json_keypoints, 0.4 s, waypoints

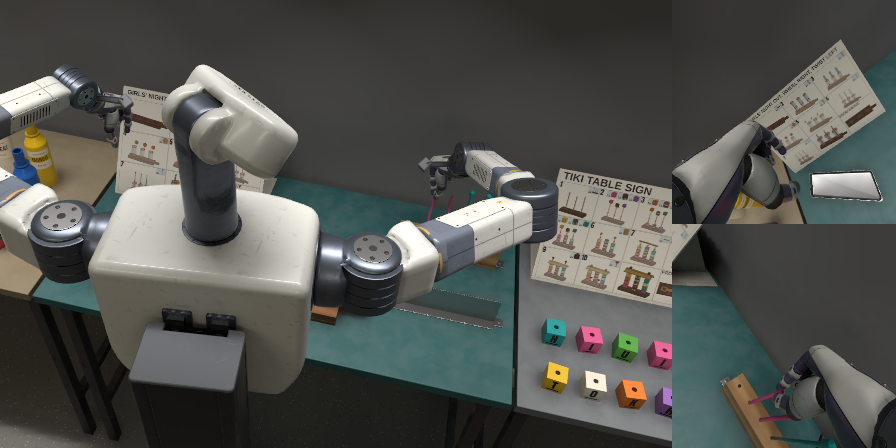R 660 -402 209, 0 1 -100, 96 29 0, 0, tips 15 35 124, 16 52 126, 7 44 70, -9 40 63, -21 39 56. L 622 361 313, 0 0 -100, -99 17 0, 27, tips 15 -18 124, 15 -76 126, 7 -44 74, -10 -40 66, -21 -39 59. Base. Camera -561 -174 1281, 71 1 -71, 8 -99 7
{"right": {"points": [660.5, -403.2, 328.7, 650.9, -405.4, 208.7, 670.1, -399.6, 208.7], "thumb": [14.6, 35.0, 124.5], "index": [16.4, 52.3, 125.9], "middle": [6.6, 43.7, 70.3], "ring": [-9.4, 39.8, 62.6], "little": [-20.9, 39.0, 56.4]}, "left": {"points": [622.2, 361.7, 433.3, 598.9, 365.2, 313.3, 645.4, 357.4, 313.3], "thumb": [15.1, -17.6, 124.0], "index": [15.1, -75.8, 125.5], "middle": [6.7, -43.9, 74.1], "ring": [-9.9, -40.3, 66.2], "little": [-21.5, -39.2, 59.2]}, "base": [0.0, 0.0, 0.000]}

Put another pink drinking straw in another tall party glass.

{"right": {"points": [659.5, -400.3, 403.2, 649.7, -402.5, 283.2, 669.2, -396.6, 283.3], "thumb": [15.2, 42.1, 122.1], "index": [17.3, 45.4, 123.3], "middle": [6.6, 43.8, 65.8], "ring": [-9.9, 40.2, 58.8], "little": [-20.9, 40.0, 54.0]}, "left": {"points": [621.9, 361.8, 433.5, 598.8, 365.3, 313.4, 645.0, 357.5, 313.5], "thumb": [15.2, -17.3, 123.9], "index": [15.1, -76.4, 125.6], "middle": [6.7, -43.8, 73.4], "ring": [-9.9, -40.3, 66.3], "little": [-21.3, -39.3, 59.2]}}
